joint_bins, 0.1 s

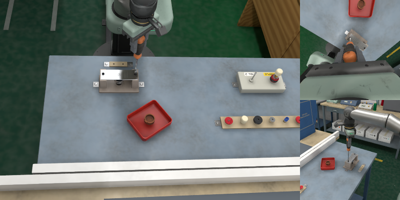R joints -10 19 -15 72 5 90 135, 554 -4 228, 0 0 -100, 65 -76 0, 33. Torso joints 352. Base. Camera 1269 -106 1067, -51 13 -85, 7 99 10

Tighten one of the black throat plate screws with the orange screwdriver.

128 128 128 128 128 128 128 53 128 128 128 128
